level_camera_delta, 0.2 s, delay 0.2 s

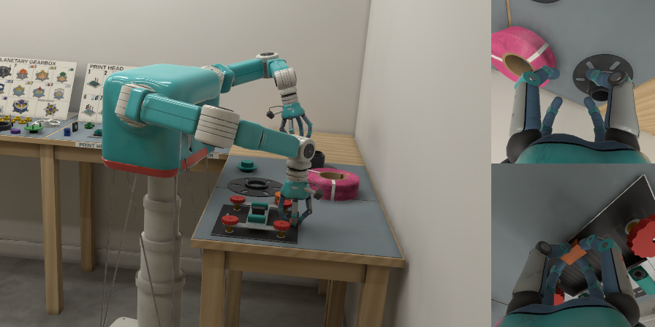R 174 590 1482, 2 100 0, -99 2 11, 13, tips 0 -12 121, 20 0 121, 0 14 121, -22 0 121. L 219 458 1965, 29 95 -7, -88 30 38, 55, tips 0 34 123, 35 0 124, 0 -35 123, -35 0 123. Base. Camera 1471, 2 28 96, 100 -6 0

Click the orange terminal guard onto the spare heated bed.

R500496499500500501487t500532471i456500457m500457453r546500458 L501500499500500500499i500500500m500500500r501500500 B500500500
